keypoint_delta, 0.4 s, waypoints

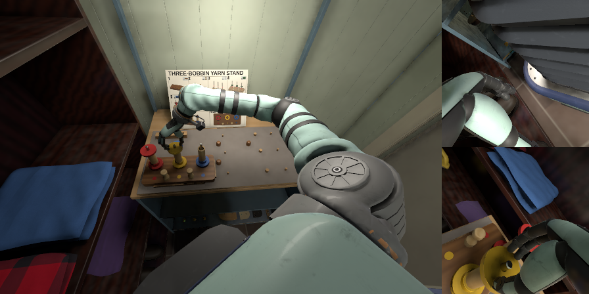R -161 443 366, 0 100 0, -94 0 -34, 35, tips 13 15 105, 20 63 105, 5 62 105. L -211 969 -208, 4 96 -28, 13 -28 -95, 81, tips 13 10 103, 18 -89 104, 3 -90 105. Base. Head -36 48. Camera 1436, 3 77 63, 100 -4 0

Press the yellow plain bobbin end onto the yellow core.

R501507499476501492523501509t501518496i499490499m500490497 L500500500t500500500 B500500500
